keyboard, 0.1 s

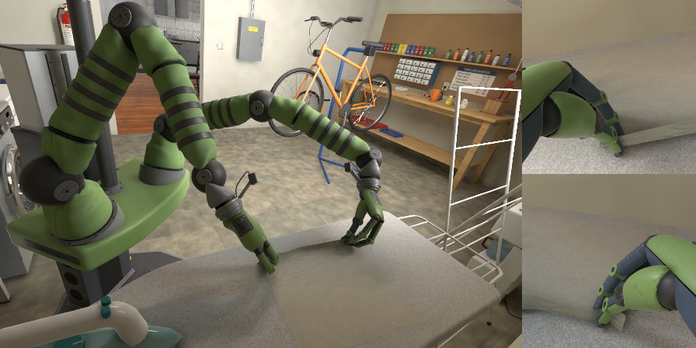R 75 474 460, 45 88 16, 42 -5 -91, 0, tips 13 35 146, 24 46 144, 6 49 142. L 305 473 564, -41 88 -24, -42 5 91, 0, tips 14 -31 147, 22 -45 144, 5 -46 143. Camera 1371, 6 46 88, 99 -12 0

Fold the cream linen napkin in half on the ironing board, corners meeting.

R> r4 w1 thumb 0 -6 2 index 1 2 2 middle 0 2 1 L> r5 w1 thumb 0 6 2 index 0 -3 2 middle 1 -2 1
